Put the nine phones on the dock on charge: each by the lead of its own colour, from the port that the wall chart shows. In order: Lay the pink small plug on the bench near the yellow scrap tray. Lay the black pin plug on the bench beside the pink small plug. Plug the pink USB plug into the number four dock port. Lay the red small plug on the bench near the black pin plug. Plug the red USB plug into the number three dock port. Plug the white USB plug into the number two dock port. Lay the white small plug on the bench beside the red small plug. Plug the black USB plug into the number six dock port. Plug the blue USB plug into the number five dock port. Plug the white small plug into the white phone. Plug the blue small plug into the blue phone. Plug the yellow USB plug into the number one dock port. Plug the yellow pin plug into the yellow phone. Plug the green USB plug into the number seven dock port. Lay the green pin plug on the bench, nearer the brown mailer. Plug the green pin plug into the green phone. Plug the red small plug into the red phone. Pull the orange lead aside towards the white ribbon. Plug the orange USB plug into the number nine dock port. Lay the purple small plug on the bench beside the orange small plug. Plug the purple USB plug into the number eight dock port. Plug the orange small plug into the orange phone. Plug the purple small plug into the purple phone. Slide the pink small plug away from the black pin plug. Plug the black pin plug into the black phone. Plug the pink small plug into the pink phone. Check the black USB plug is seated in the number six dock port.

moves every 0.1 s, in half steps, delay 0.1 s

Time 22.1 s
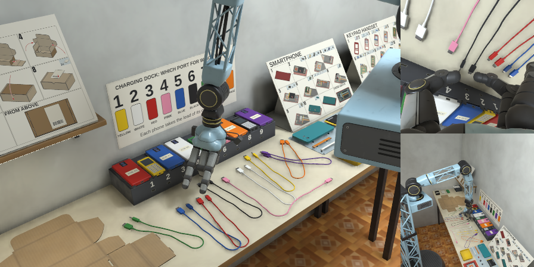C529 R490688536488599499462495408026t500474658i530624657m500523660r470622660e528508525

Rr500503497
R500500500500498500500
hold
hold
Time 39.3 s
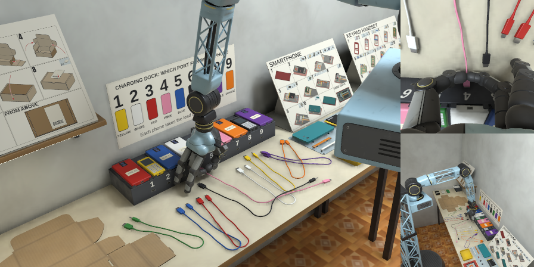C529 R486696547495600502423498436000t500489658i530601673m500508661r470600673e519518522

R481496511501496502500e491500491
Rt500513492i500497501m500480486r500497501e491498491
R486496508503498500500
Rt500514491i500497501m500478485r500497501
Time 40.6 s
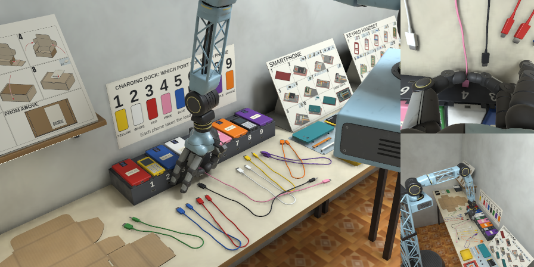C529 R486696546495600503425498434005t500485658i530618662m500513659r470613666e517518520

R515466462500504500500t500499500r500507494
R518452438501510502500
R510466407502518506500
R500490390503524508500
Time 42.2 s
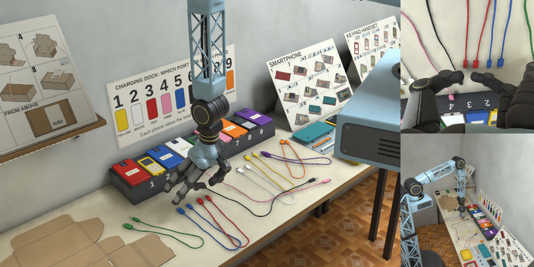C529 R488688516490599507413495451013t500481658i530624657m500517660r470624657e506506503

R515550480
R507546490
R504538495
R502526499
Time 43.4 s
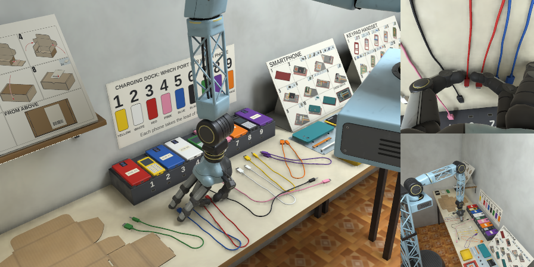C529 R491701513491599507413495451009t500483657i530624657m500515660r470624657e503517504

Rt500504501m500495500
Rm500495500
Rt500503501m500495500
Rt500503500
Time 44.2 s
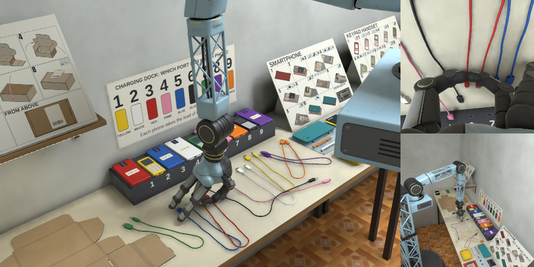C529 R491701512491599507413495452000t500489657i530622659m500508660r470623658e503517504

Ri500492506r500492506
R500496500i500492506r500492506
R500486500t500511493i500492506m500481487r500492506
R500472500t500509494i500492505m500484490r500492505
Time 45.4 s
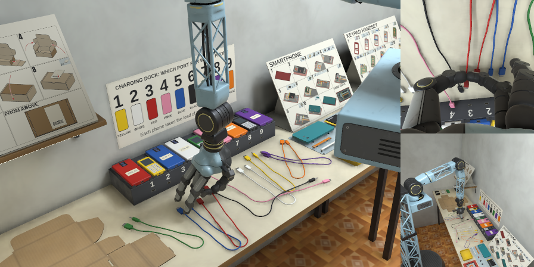C529 R491692512491599507413495452000t500488658i530600674m500507661r470600674e505509503

Ri500496502r500496502
hold
R512490499498506501500i500498501r500498501
R533472498498518501500
R560460499500534503500i500499500
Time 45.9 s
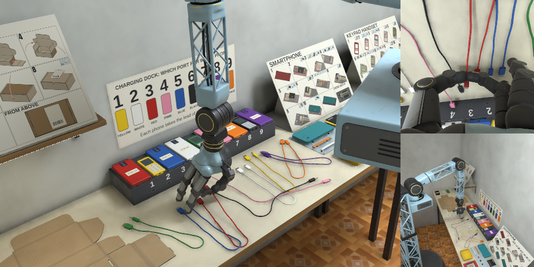C529 R493691512491599507411494455000t500488658i530596676m500507661r470595676e507506504

R588460499500550503500t500507496m500488493
R602470499498562504500t500508495m500486491
R608488497498566504500t500510494m500484490e566492566
R610500488498568504500t500511493m500482488
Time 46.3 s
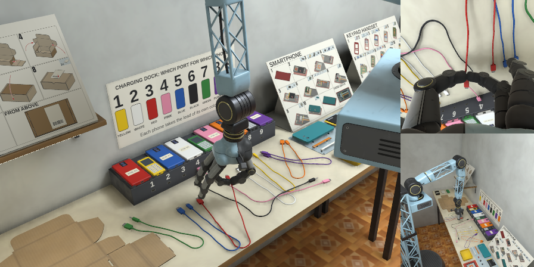C529 R512683512491599510401492493000t500488658i530595676m500507661r470595676e518500514

R607504475500568503500
R603510466501568504500t500512493i500502499m500481487r500501499
R599522457502566503500
R591540455502562503500t500512492m500480486e564586572
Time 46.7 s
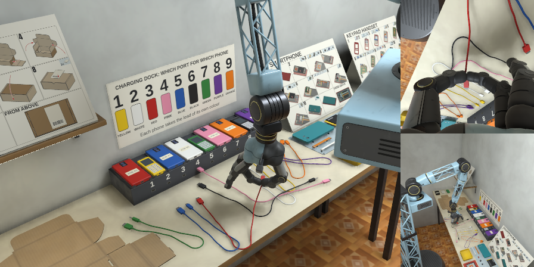C529 R532684507494599513408489538000t500488658i530595676m500507661r470595676e529504525

R580558458501554502500t500513492m500479486
R561560469501538502500t500513491m500478485
R534550483501520502500i500499501r500499501
R515536494500508500500t500513492m500480486
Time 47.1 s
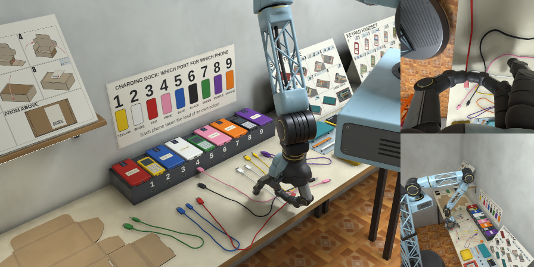C529 R550696498498599517432487572000t500489658i530596675m500507661r470596675e543527540

R506522498t500511494i500500501m500483489r500501500
R503510500500500500500t500508495m500487492r500500499
Rt500507496i500499500m500488493r500499500
R500502500t500506496i500501499m500490494r500502499
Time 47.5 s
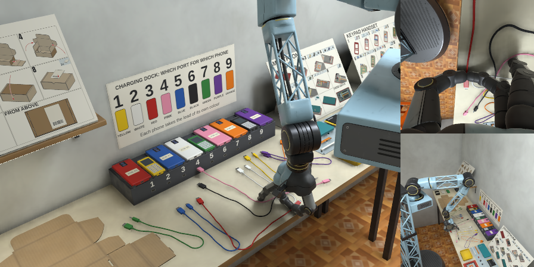C529 R551700498498599517433486573000t500489658i530598676m500507661r470596675e544531541

Rt500504497i500506496m500493496r500508497
Ri500510494r500512494
Ri500511494r500512494
Rt500503498i500509495m500495497r500509494
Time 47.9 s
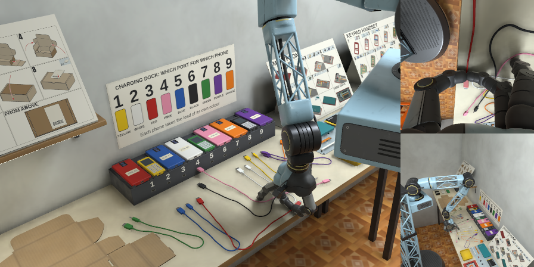C529 R551700498498599517433486573000t500488659i530602672m500507661r470603673e544531541

Rt500499499i500511493m500501498r500510493
Rt500495500i500513490m500507499r500512491
Rt500493500i500513490m500509499r500513490
Rt500494500m500508500
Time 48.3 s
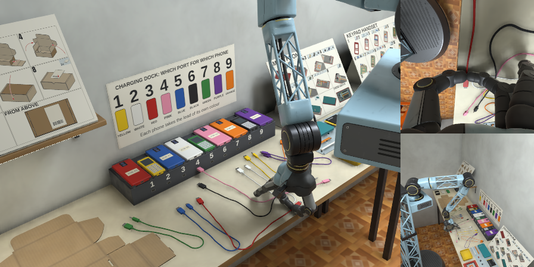C529 R551700498499599517433487573000t500487658i530616664m500509660r470616664e543531541

hold
hold
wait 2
R500498500
R500496500
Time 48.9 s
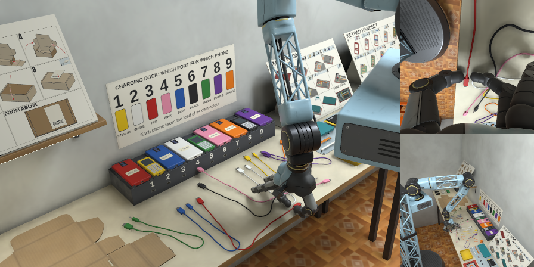C529 R551700498499599517433487573012t500481658i530625657m500516660r470624657e543531541

R500494500
R496472501500498500500
R487438502500494500500e495426486
R461430508499480498500e473408465
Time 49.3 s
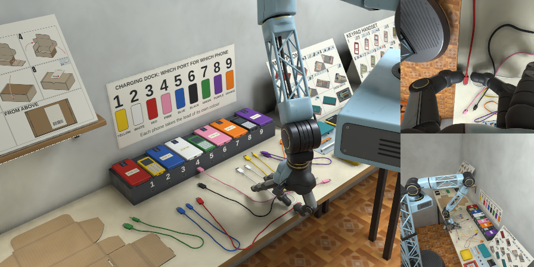C529 R551697498498599517433487573012t500481658i530625657m500517660r470624657e543528540

R426452516498460497500
R397478521498446497500
R386494522498440497500
R386498522498438497500
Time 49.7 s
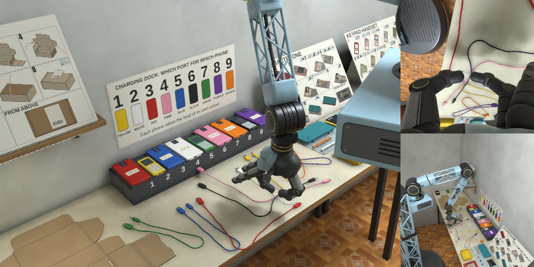C529 R537687501495599515416488552012t500481658i530625657m500517660r470624657e532510529

R386500522499438496500
R386502522499440496500
R386502522500440497500
R387500524500440497500
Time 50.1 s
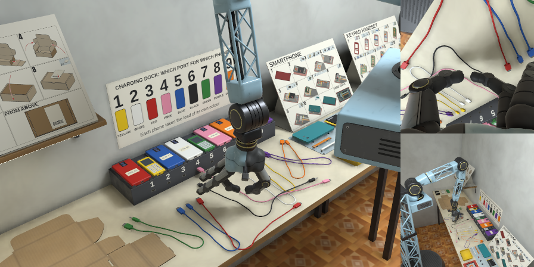C529 R509687506492599510400492503012t500481658i530625657m500517660r470624657e511504508

R390500524502440496500
R403500520503448498500
R430500513502464499500
R457500509500478500500
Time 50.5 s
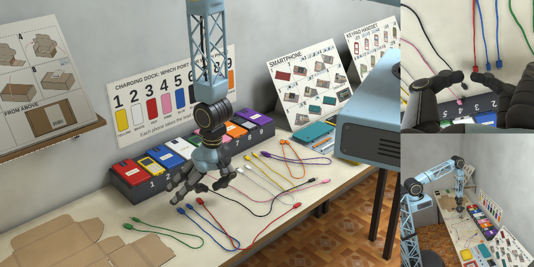C529 R488688511491599507407494465012t500481658i530625657m500517660r470624657e504504499

R477500506500488500500
R490500503
hold
R500500500501500502500
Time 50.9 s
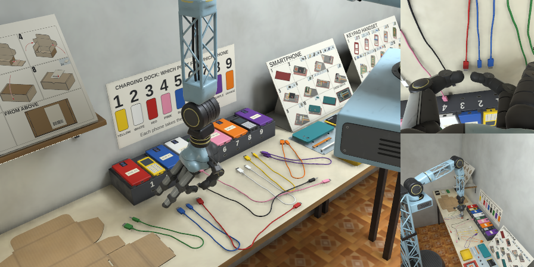C529 R482688512491599506411495454012t500481658i530625657m500517660r470624657e503505498

hold
hold
R507520490
R513540481
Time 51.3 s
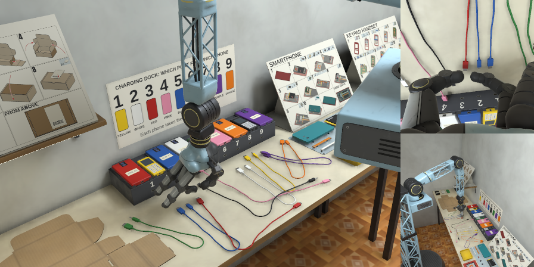C529 R482688512491599507411495454012t500481658i530625657m500517660r470624657e502505498

R512550482
R506548491500502500500
R505538497
R502526499
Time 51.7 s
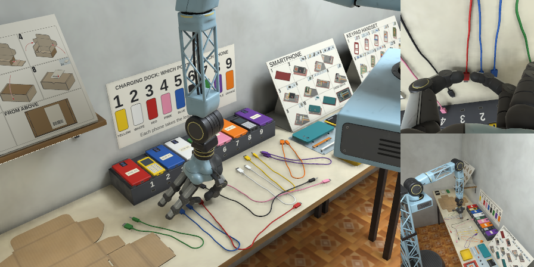C529 R484698509491599507411495455012t500481658i530625657m500517660r470624657e500514498

R500516500
R500508500
R500504500
hold
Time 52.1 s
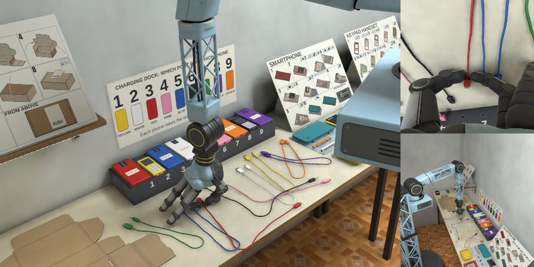C529 R484701509491599507411495455012t500482657i530625657m500517660r470624657e499518499

hold
Rt500503501m500497500
Rt500505501m500495500
hold
Rt500504501m500495500
Rt500503501m500495500
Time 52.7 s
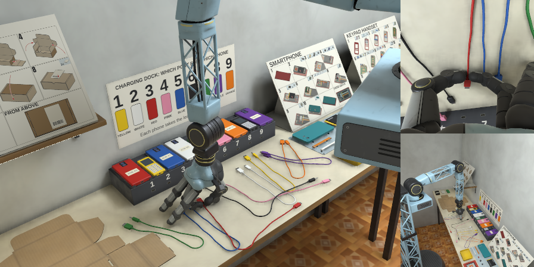C529 R484701509491599507411495455003t500486657i530625657m500512660r470624657e499518499

Rt500503501m500495500
Rt500503501
Rt500499501m500499500
R499504498t500504497i500498502m500492495r500498501
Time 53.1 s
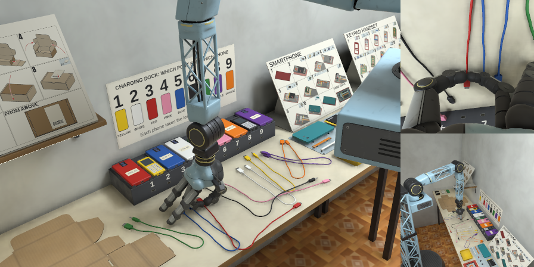C529 R484701509491599507411495455000t500489658i530625657m500509660r470624657e499518499

Rt500509494i500495505m500484490r500495504
Rt500512492i500491508m500479486r500493506
Ri500491507r500492506
R500498500i500492506r500492506
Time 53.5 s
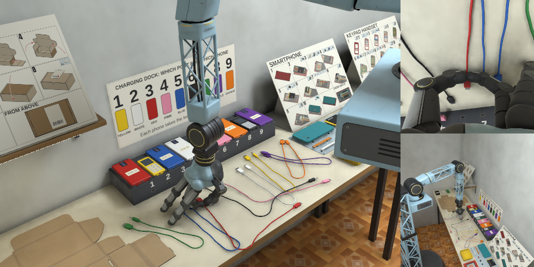C529 R484701509491599507411495455000t500489657i530618663m500508660r470619662e499518499

R500488500i500492506r500492506
R500474500t500511494i500492505m500481488r500492505
R500460500t500508496i500492505m500486492r500492505
R500460500t500505497i500493504m500491495r500492505
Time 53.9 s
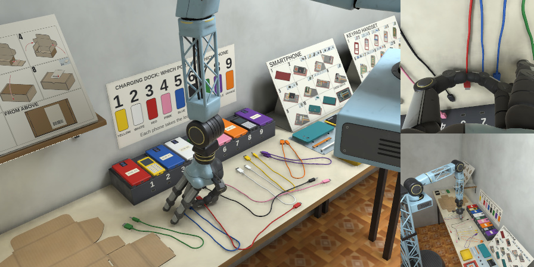C529 R484698509491599507411495455000t500489657i530609669m500507660r470608669e500513498

R500474500t500503499i500494503m500494497r500492504
R500488500i500498501r500497501
Rt500504498m500493496r500501499
Rt500505497m500492495
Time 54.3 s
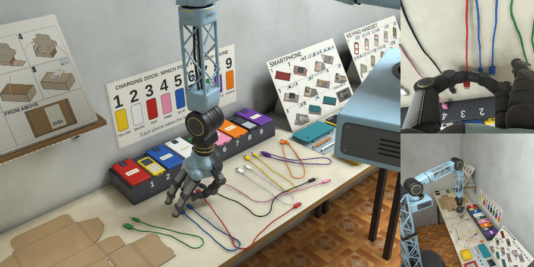C529 R484693509491599507411495455000t500488658i530603673m500508661r470601673e501509498

Ri500499500r500501500
Rt500506497i500498501m500491495r500498501
Ri500497501m500490494r500496502
Rt500507496i500496502m500489493r500495502
R499484508500498500500i500495502r500495502
